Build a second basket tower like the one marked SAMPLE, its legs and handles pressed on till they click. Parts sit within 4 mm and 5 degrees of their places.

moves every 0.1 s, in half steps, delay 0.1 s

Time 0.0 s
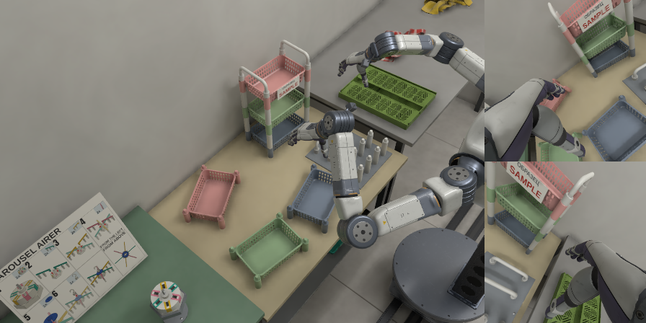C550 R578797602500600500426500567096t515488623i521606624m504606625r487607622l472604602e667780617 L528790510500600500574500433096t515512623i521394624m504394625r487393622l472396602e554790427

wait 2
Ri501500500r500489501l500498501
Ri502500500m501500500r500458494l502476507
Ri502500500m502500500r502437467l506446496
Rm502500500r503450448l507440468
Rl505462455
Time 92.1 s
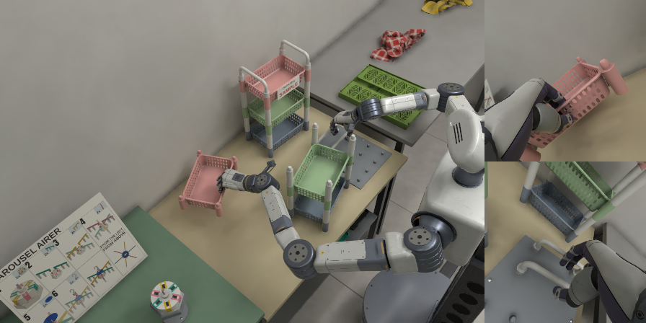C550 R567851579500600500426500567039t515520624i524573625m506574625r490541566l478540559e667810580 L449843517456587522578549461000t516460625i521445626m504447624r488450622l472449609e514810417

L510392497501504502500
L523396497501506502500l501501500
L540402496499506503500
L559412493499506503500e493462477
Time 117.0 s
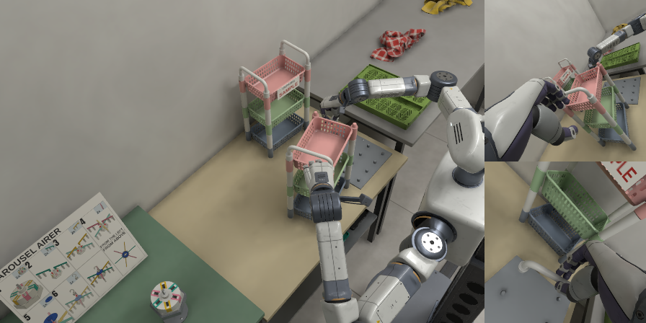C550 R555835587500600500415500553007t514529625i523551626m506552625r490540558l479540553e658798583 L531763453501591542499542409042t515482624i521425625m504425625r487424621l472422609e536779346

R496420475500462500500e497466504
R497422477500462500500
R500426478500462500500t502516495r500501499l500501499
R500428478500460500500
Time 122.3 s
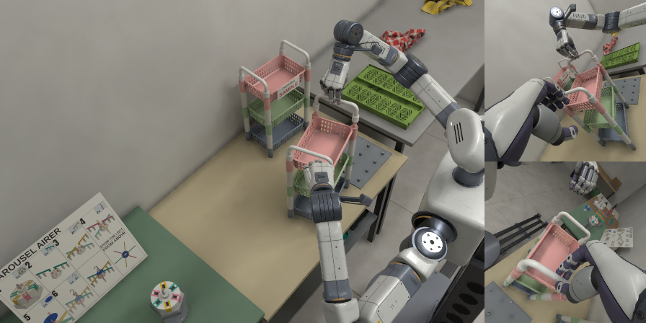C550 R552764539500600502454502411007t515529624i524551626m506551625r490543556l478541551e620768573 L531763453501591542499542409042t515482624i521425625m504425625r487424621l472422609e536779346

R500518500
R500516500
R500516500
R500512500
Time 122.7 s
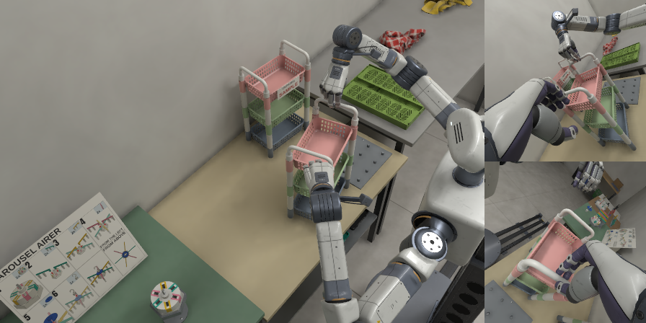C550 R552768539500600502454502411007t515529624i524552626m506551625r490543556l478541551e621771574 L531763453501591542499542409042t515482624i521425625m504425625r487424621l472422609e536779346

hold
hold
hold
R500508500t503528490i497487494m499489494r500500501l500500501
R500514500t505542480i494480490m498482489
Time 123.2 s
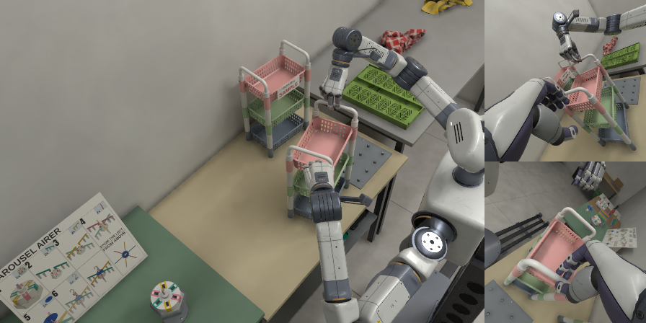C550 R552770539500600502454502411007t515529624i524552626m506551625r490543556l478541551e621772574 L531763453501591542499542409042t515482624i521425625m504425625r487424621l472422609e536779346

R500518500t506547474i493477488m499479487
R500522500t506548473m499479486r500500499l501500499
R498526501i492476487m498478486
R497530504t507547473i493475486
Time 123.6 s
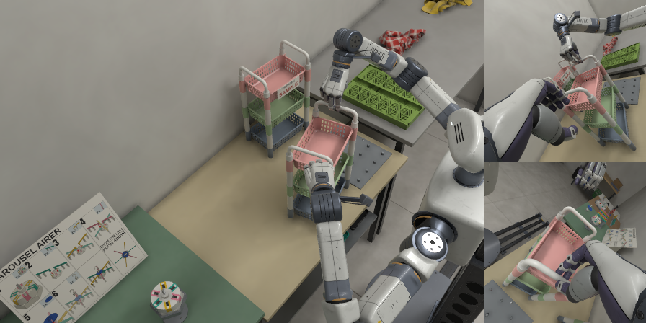C550 R552771538499600502454501411005t515531624i524551626m506551625r490543557l478541552e621773575 L531763453501591542498542409042t515482624i521425625m504425625r487424621l472422609e536779346

R497534504
R498536505
R498538505
hold
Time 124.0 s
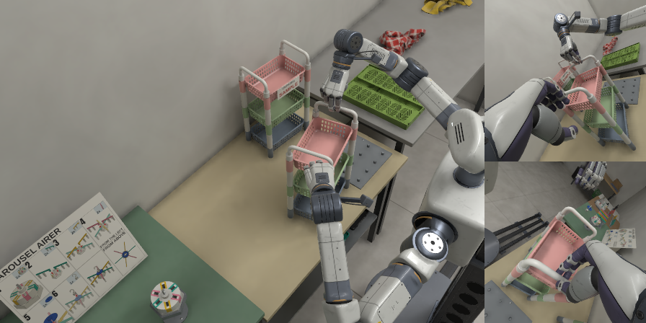C550 R552771538499600502454501411005t514531624i524552626m506551625r490543556l478541551e622773575 L531763452501591542498542409042t515482624i521425625m504425625r487424621l472422609e536779346

hold
R499518507t503526490i497487494m499488493
R499504507t501500500i500499500m500499500
R498498505t500498500i500502500m500502500
R500492504t499496500i499504500m499504500
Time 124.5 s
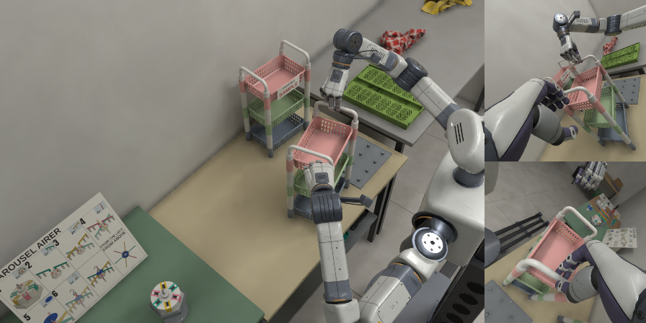C550 R552771538500600502454502411007t515530624i525552626m507552625r490543556l478541551e621773574 L531763452501591542499542409042t515482624i521425625m504425625r487424621l472422609e536779346

R501472502t499492500i499512499m500513500r500499502l500499501
R504450503t500486500i501523499m500524499r500499504l501497503e497462490
R511432513t500492500i500519499m500518500l500498505
R522426531t500497500i500510500m500509500r500499506e512444492
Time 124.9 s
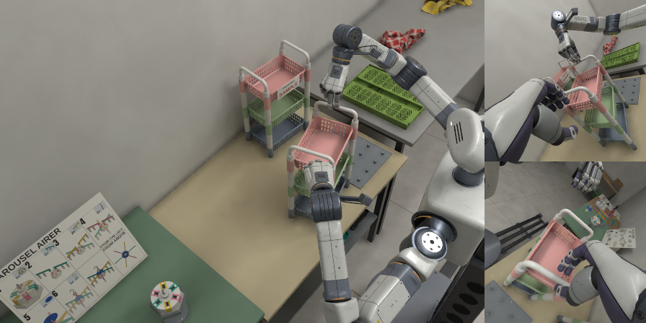C550 R552766539500600502454502411029t514521624i524565626m506566625r490542558l478540552e620769573 L531763453501591542499542409042t515482624i521425625m504425625r487424621l472422609e536779346

R538444553t500501500i499501500l500500502e533452504
R549468572m500499500r500499505l501500502e559462515
R556486581t500501500r500500502e564480520
R555490580r500500502l501500502e560482517
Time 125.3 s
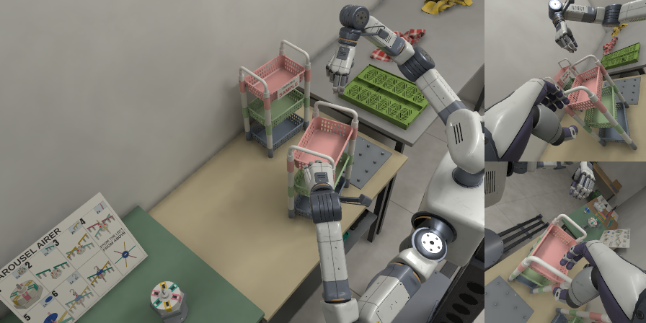C550 R559755548500600502455502411041t515518624i524575625m506575625r490540564l478539556e626760574 L531763453501591542499542409042t515482624i521425625m504425625r487424621l472422609e536779346

R546494564l500500502e547490513
R536496549e531494509
R520498526
R507500510
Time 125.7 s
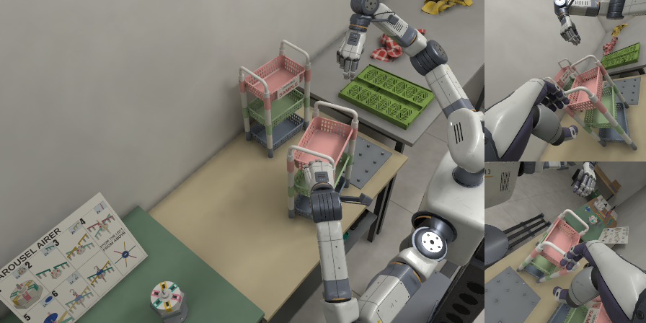C550 R568753562500600502454501411040t515519624i523574625m506574625r490540566l478539559e636757576 L531763453501591542499542409042t515482624i521425625m504425625r487424621l472422609e536779346

hold
hold
hold
hold
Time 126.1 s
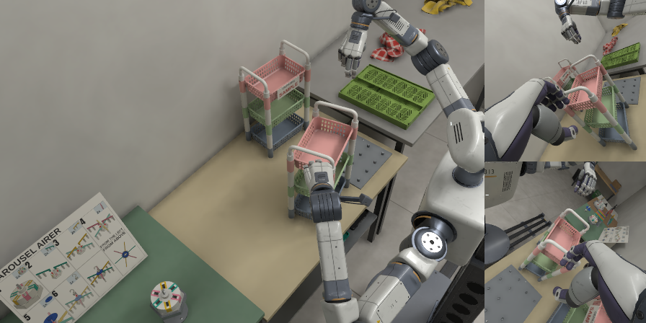C550 R569753563500600502454502411040t515519624i523574625m506574625r490540566l478539559e636757577 L531763453501591542499542409042t515482624i521425625m504425625r487424621l472422609e536779346

hold
hold
hold
hold
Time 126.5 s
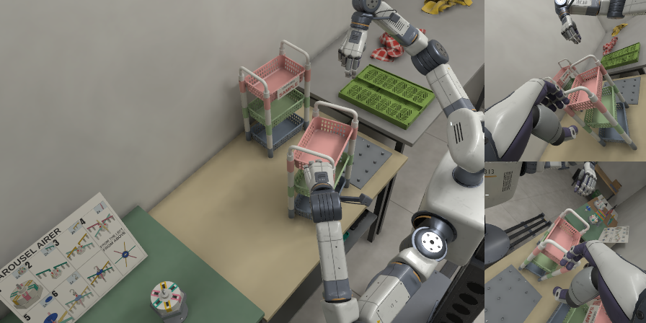C550 R569753563500600502454502411040t515519624i523574625m506574625r490540566l478539559e636757577 L531763453501591542499542409042t515482624i521425625m504425625r487424621l472422609e536779346

hold
hold
hold
hold
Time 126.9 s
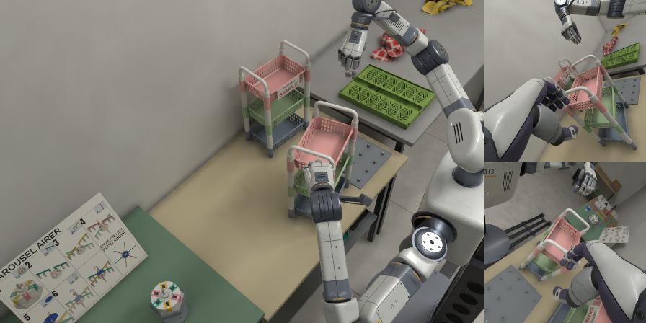C550 R569753563500600502454502411040t515519624i523574625m506574625r490540566l478539559e636757577 L531763453501591542499542409042t515482624i521425625m504425625r487424621l472422609e536779346

done
